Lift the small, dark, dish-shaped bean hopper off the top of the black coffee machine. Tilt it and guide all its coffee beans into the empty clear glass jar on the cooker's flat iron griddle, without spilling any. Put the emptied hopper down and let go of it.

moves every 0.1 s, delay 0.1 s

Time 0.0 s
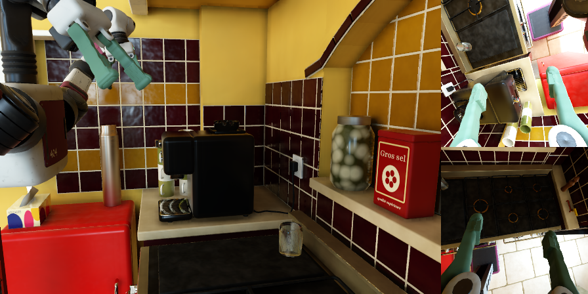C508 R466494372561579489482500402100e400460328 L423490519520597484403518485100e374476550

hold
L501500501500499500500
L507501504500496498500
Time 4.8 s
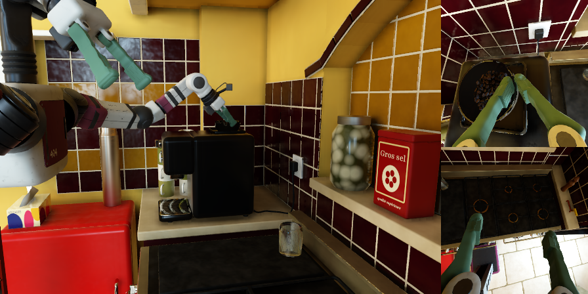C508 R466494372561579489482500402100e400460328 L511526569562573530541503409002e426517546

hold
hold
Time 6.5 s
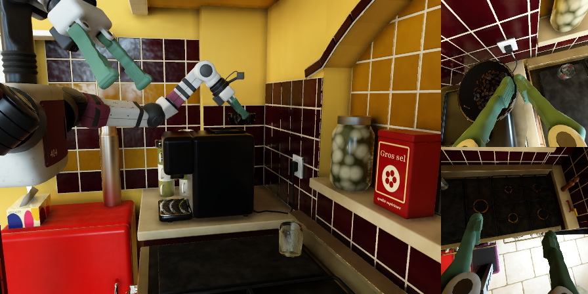C508 R466494372561579489482500402100e400460328 L523517542567572517522504402001e438514536

L519507455500510500500
L518510456500510500500
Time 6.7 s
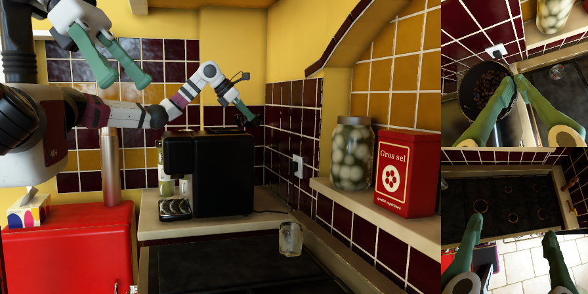C508 R466494372561579489482500402100e400460328 L527519533568573512514504401001e442516532

L518513456500509500500
L518516458500509500500
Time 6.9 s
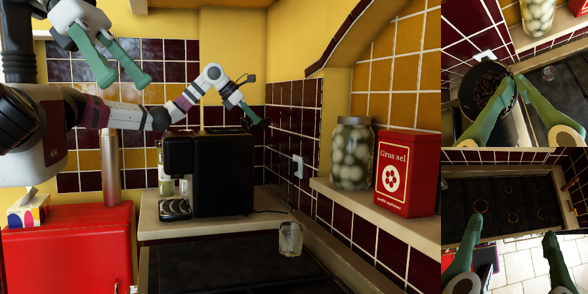C508 R466494372561579489482500402100e400460328 L530520525568573509509504400001e446517527

L518518458500509500500
L517520459500509500500
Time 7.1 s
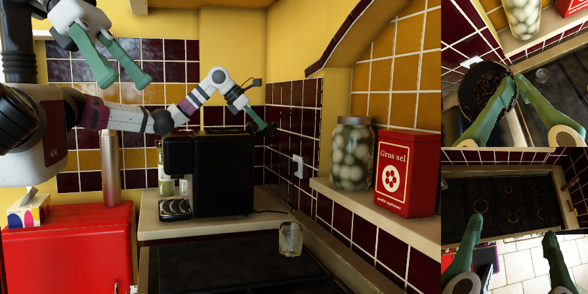C508 R466494372561579489482500402100e400460328 L536525513568573503500504400001e449519521

L516522460500509500500
L516524461500509499500
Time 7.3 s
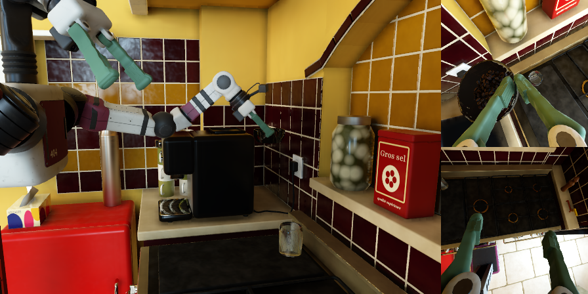C508 R466494372561579489482500402100e400460328 L540530504568573498493504400001e451521516

L515526462500509499500
L514527464500508500500
